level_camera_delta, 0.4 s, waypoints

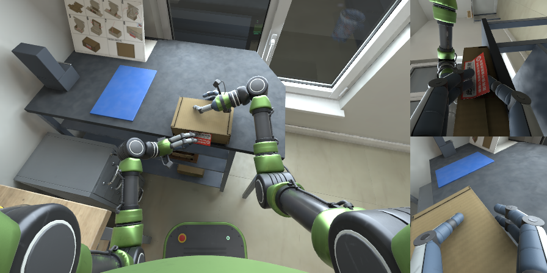R -14 632 528, -71 56 43, 58 13 80, 55, tips 0 -36 146, 12 35 146, -12 36 146. L -49 681 376, 95 3 32, -9 98 15, 17, tips 0 17 145, 12 -16 147, -12 -17 147. Base. Head 0 60. Camera 1541, 0 87 50, 100 0 0

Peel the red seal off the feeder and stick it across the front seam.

R500506498500500498486t500506499i500500500m500491498 L502502500482487502514t500509501i500493500m500494500 B500500500 E499500
